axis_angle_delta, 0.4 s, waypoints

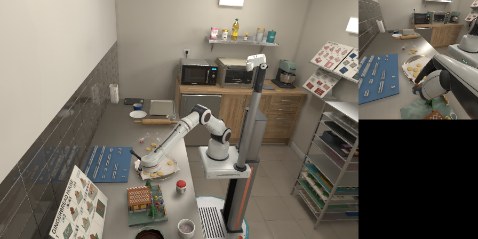R 610 231 142, 45 -30 -84, -55 -83 0, 1, tips 20 50 177, 23 81 178, 9 64 89, -15 61 80, -31 59 72. Base. Camera 558 1387 1100, -12 -88 -46, -99 11 6

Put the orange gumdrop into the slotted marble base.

position: -7.7 6.2 -1.8; rotation: -0.01 0.10 -0.99 6.5; gripper: 0.0; thumb: 0.1 0.8 -0.2; index: 0.0 -0.7 -0.2; middle: 0.0 0.0 0.0; ring: 0.0 0.1 0.0; little: 0.1 -0.1 0.1
base: 0.0 0.0 0.0
